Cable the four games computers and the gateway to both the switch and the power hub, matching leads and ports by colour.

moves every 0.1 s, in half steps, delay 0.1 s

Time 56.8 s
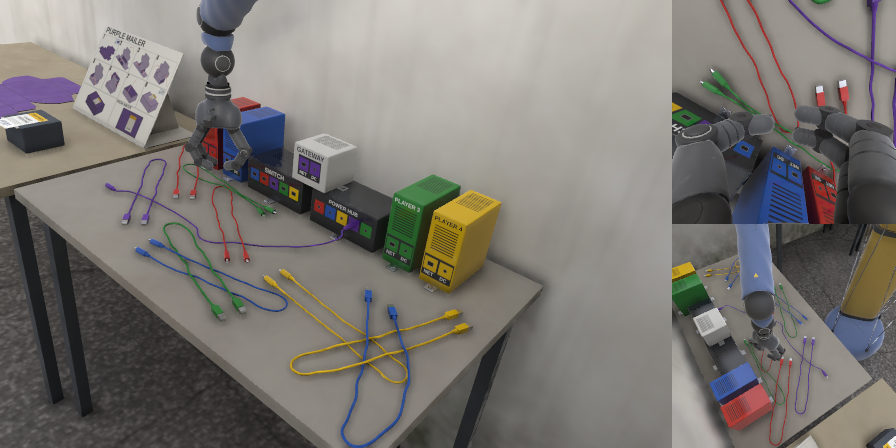C530 R444646565503600496403504525022t500477659i515521660m485521660e475504481

R562560503502560494500
R546556502502544494500e479540512
R530548499503528497500
R513536500503514497500
R503528497
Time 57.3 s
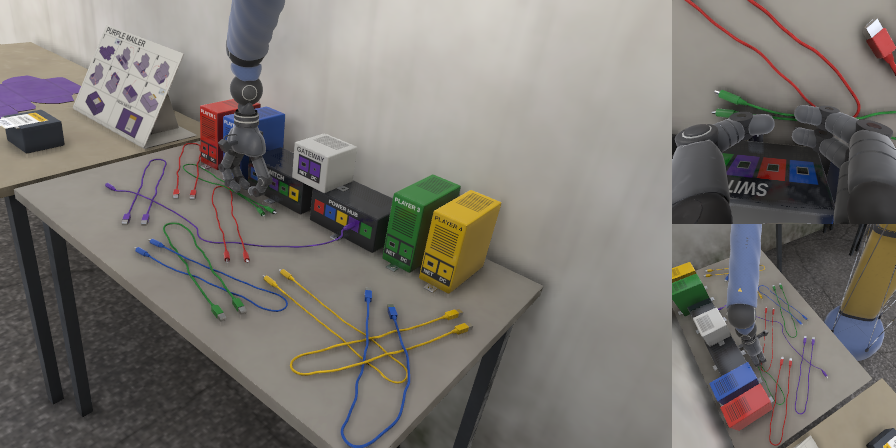C530 R459661566504600494426507566022t500477659i515521660m485521660e473514481

R498516499
R499510497
hold
hold
hold
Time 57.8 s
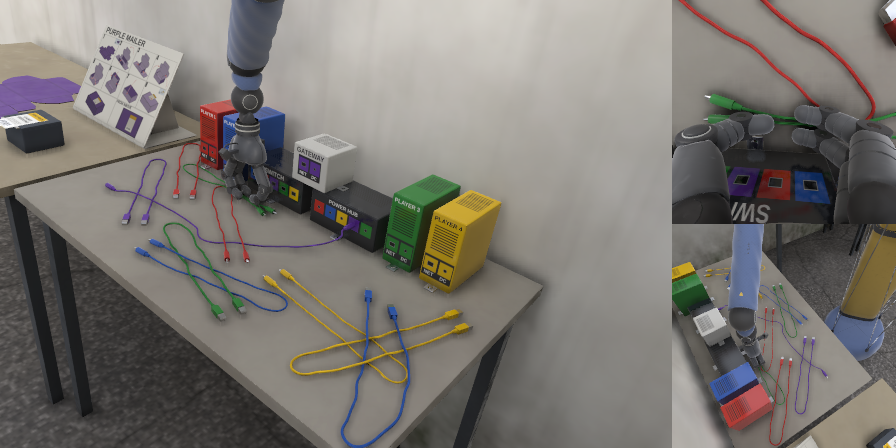C530 R460666566505600495427507568022t500477658i515521660m485521659e472517482

hold
hold
R495506488t500501501m500501502
R491506476
R483506461t500500502i500501502m500502502
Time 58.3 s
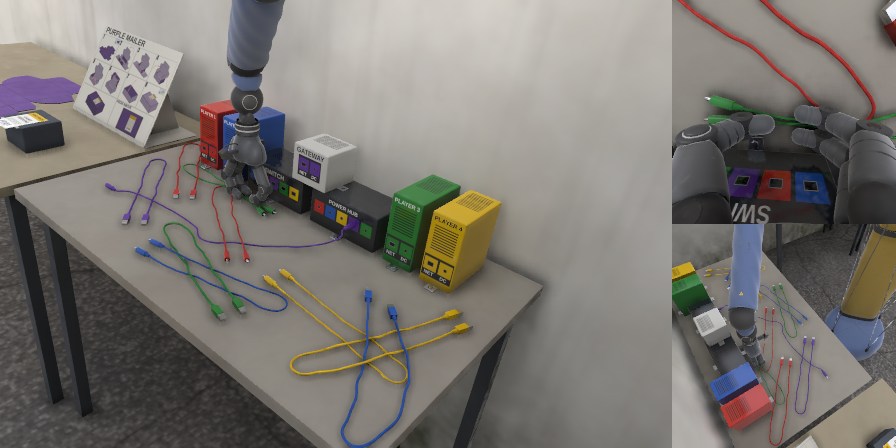C530 R460666566505600496427506568021t500478658i515521659m485521659e472517482

R478504451
R477504447
R479504447t500497502i500502502m500502502
R482500457m500502502
R485490466499500502500t500497502
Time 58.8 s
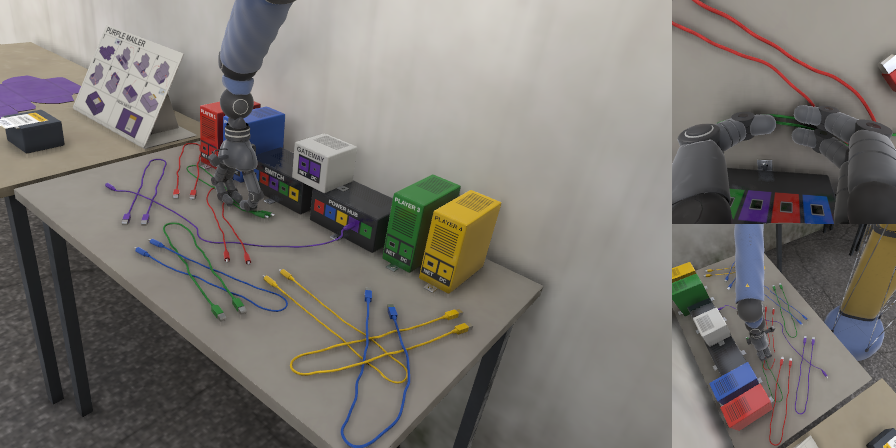C530 R455666555505600496427506568020t500478658i515521660m485521660e478516475

R491468481503500505500m500502502e518484483
R497444491506500508500m500501500e527470473
R499440497506500508500t500500499i500499499m500499499
R497452495505500506500t500501499
R497472497t500501499m500499499
